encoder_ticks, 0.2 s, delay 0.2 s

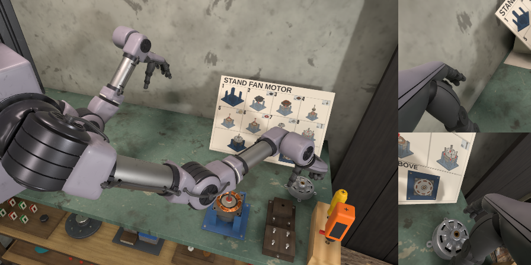R joints 42 15 50 4 -57 13, 680 -449 70, -1 1 -100, 94 -35 -1, 96, tips 15 -12 123, 26 106 124, 5 106 125, -11 40 66, -27 38 59. L joints 34 -17 99 -17 -96 -3, 597 177 236, 0 0 -100, -100 0 0, 96, tips 15 12 123, 26 -105 124, 5 -106 125, -16 -106 122, -40 -102 103. Torso joints 738. Base. Camera -51 -602 810, 58 50 -64, 66 -75 2
2523,2216,2618,2088,1398,2198,96,15,-12,123,26,106,124,5,106,125,-11,40,66,-27,38,59,2433,1856,3179,1855,959,2017,96,15,12,123,26,-105,124,5,-106,125,-16,-106,122,-40,-102,103,738,0,0,2048

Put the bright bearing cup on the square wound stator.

2547,2207,2534,2058,1463,2225,96,15,-12,123,26,106,124,5,106,125,-11,40,66,-27,38,60,2433,1857,3178,1857,958,2017,96,15,12,123,26,-105,124,5,-106,125,-16,-106,122,-40,-102,103,738,0,0,2048
